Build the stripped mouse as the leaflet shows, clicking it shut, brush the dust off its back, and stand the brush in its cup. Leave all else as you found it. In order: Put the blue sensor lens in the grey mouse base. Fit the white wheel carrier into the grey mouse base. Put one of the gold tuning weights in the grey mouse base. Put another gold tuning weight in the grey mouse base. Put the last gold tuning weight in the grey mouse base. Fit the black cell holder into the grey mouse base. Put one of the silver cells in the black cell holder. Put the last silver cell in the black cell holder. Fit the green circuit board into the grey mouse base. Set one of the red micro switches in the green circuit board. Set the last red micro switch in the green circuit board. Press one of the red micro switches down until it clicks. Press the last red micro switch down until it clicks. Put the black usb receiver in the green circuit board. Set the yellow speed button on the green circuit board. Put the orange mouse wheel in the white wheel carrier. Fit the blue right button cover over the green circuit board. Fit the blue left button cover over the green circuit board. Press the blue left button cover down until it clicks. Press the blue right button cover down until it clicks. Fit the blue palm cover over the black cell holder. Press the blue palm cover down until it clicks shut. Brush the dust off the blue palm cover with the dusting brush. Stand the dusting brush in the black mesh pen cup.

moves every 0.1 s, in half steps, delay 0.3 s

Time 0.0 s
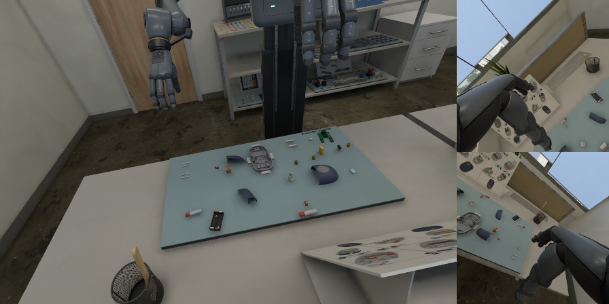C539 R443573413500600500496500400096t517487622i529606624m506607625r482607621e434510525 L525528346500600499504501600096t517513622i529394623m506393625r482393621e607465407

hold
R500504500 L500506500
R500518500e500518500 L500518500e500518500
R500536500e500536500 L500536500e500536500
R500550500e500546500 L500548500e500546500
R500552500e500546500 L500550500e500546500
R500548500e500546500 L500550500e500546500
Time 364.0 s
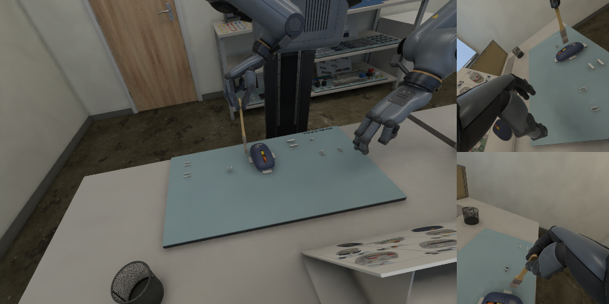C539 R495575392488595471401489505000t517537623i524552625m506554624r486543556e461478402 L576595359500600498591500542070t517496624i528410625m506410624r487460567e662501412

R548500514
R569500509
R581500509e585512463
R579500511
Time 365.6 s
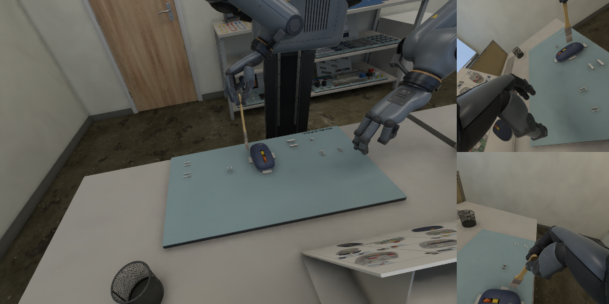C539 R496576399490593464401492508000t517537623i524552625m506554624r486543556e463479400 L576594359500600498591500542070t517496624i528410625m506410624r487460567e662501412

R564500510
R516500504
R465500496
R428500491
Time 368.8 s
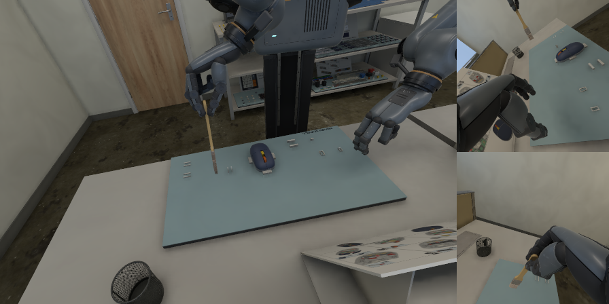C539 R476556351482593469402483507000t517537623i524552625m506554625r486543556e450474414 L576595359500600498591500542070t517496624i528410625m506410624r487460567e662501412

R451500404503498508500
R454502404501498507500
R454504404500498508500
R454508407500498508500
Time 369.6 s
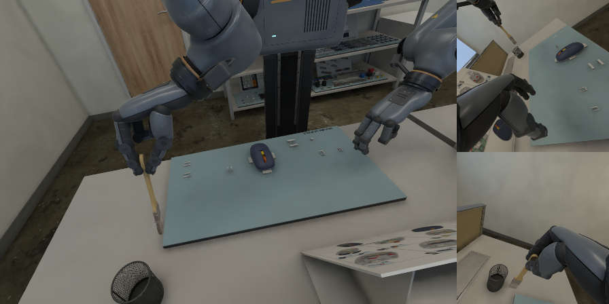C539 R455556311472592473404472504000t517537623i524552625m506554625r486543556e460484400 L576594359500600498591500542070t517496624i528410625m506410624r487460567e662501412

R487530465
R496520484
R500512497499498501500
hold
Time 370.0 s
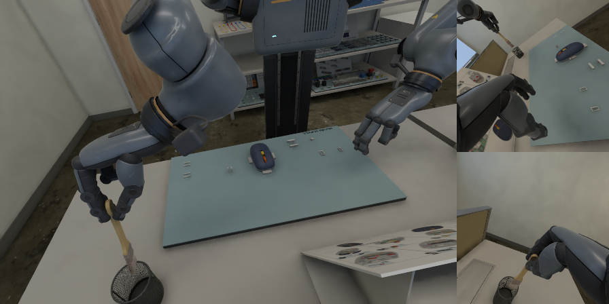C539 R448562296468591475405468503000t517537623i524552625m506554625r486543556e468496391 L576595359500600498591500542070t517496624i528410625m506410624r487460567e662501412

hold
R501502499
hold
hold
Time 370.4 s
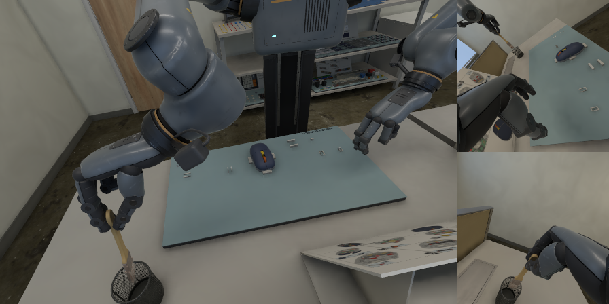C539 R448564295468591474406467502000t517537623i524552625m506554625r486543556e470499390 L576595359500600498591500542070t517496624i528410625m506410624r487460567e662501412

hold
R499518501
R497540500500502500500
R497556500
R500560497
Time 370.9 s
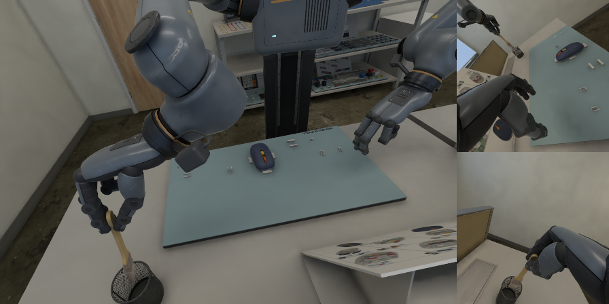C539 R448564295468591474406467502000t517537623i524552625m506554625r486543556e470499389 L576595359500600498591500542070t517496624i528410625m506410624r487460567e662501412

R500564500
R501562501
R500554500
R501544499
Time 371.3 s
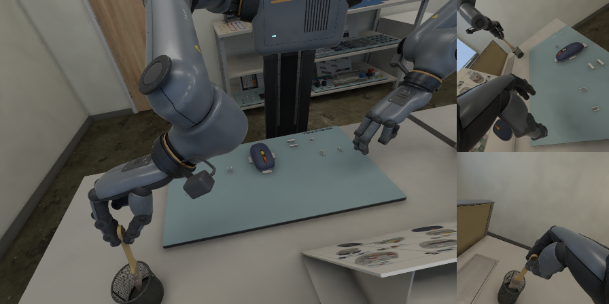C539 R447575295467591474406467503000t517537623i524552625m506554625r486543556e472505388 L576595359500600498591500542070t517496624i528410625m506410624r487460567e662501412

R500528500
R500514500
R500504500
hold
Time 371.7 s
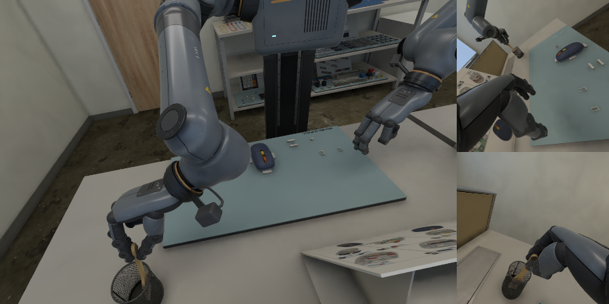C539 R447587295467591474406467503000t517537623i524552625m506554625r486543556e474514386 L576595359500600498591500542070t517496624i528410625m506410624r487460567e662501412

hold
Rt502512496i499491497m500495498
Rt500499500i500499500m500499500
Ri500501500m500501500
Rt500499500i500502500m500502500
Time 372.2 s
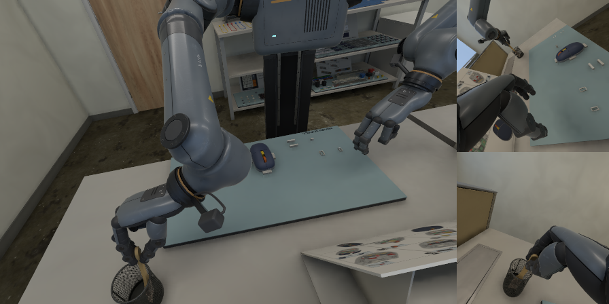C539 R447589295467591474406467503000t517537623i524552625m506554625r486543556e475515386 L576595359500600498591500542070t517496624i528410625m506410624r487460567e662501412

Rt500499500i500503500m500503500
Rt500498500i500503500m500503500
Rt500492499i501511499m500509499r500498504
Rt500487500i501515500m500513500r500497506
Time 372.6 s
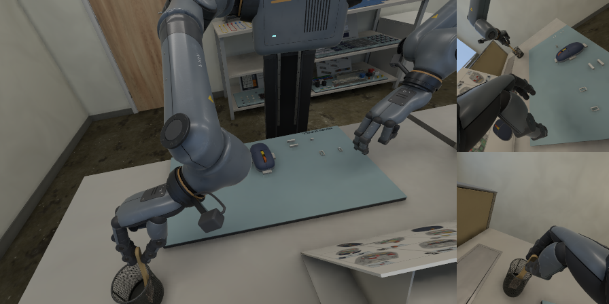C539 R447589295467591474406467503004t517534624i524554625m506555625r486543556e475515386 L576595359500600498591500542070t517496624i528410625m506410624r487460567e662501412

Rt500485500i502518500m500516500r500498507
Rt500490500i501512500r500499506
Rr500500504
Rt500499500r500500503
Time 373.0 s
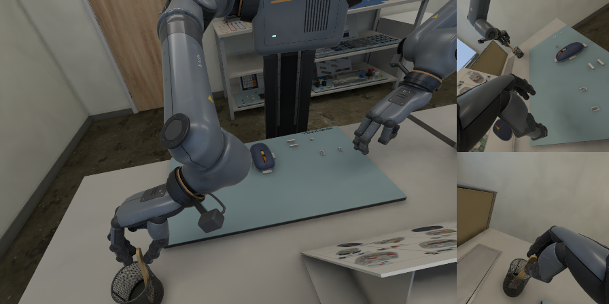C539 R447589295467591474406467503019t517528623i525563625m506564625r487541560e475515386 L576595359500600498591500542070t517496624i528410625m506410624r487460567e662501412

hold
hold
R504486501
R513462504
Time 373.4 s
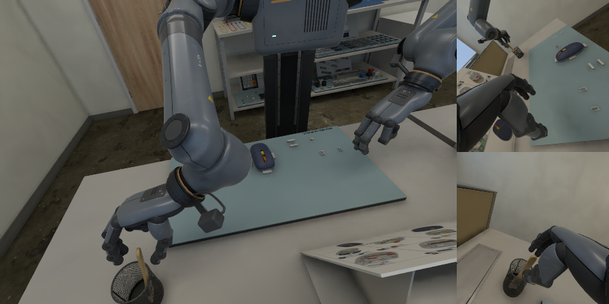C539 R447589295467591474406467503040t517518623i526575625m506575625r487540566e475515386 L576595359500600498591500542070t517496624i528410625m506410624r487460567e662501412

R516434507
R516414510
R507410527
R496422552
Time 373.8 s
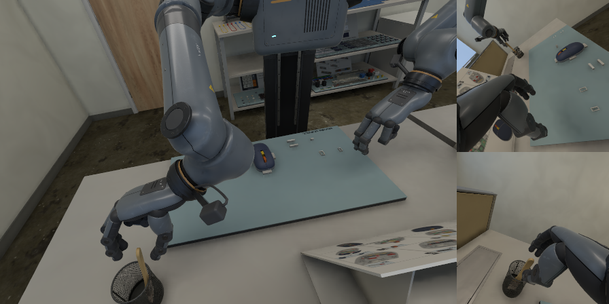C539 R449584295467591474406467503040t517518623i526575625m506575625r487540566e474512386 L576595359500600498591500542070t517496624i528410625m506410624r487460567e662501412

R489440562e454424541
R489458554e465444536
R492476537e479466524
R497490520
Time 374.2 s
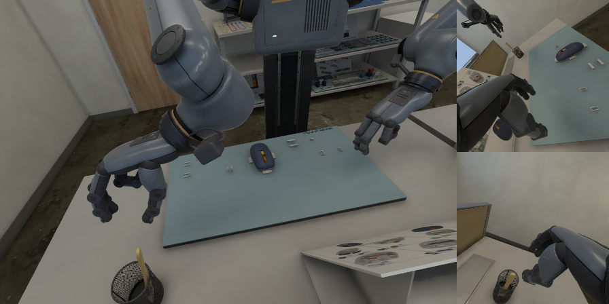C539 R450566302467591473406467503040t517518623i526575625m506575625r487540566e467496391 L576595359500600498591500542070t517496624i528410625m506410624r487460567e662501412

R499498507
R499498501
hold
R500500503
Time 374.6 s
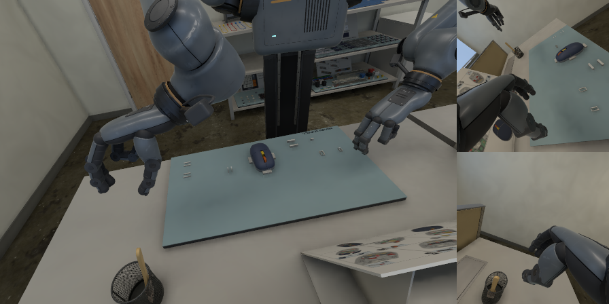C539 R448561309467591473406467503040t517518623i526575625m506575625r487540566e462488397 L576595359500600498591500542070t517496624i528410625m506410624r487460567e662501412

hold
hold
hold
hold
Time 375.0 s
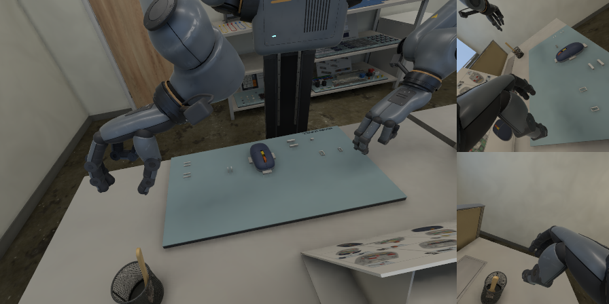C539 R448561310467591474406467503040t517518623i526575625m506575625r487540566e461487397 L576594359500600498591500542070t517496624i528410625m506410624r487460567e662501412

hold
hold
hold
hold
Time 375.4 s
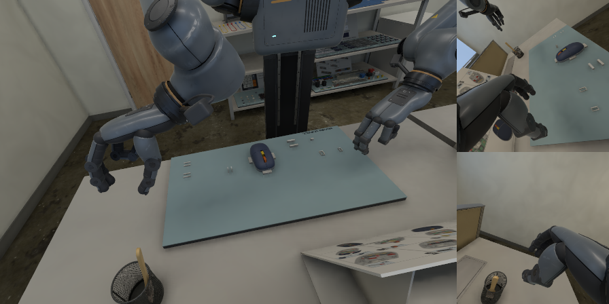C539 R448561309467591474406467503040t517518623i526575625m506575625r487540566e461487397 L576595359500600498591500542070t517496624i528410625m506410624r487460567e662501412

hold
hold
hold
hold
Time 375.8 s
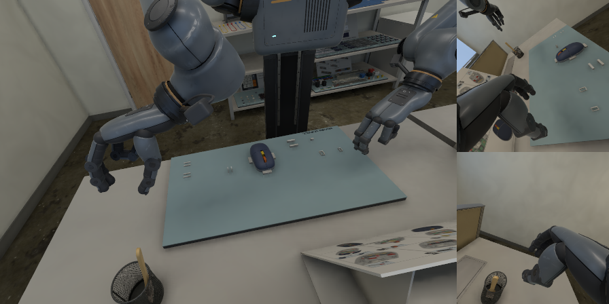C539 R448561309467591474406467503040t517518623i526575625m506575625r487540566e461487397 L576595359500600498591500542070t517496624i528410625m506410624r487460567e662501412

done
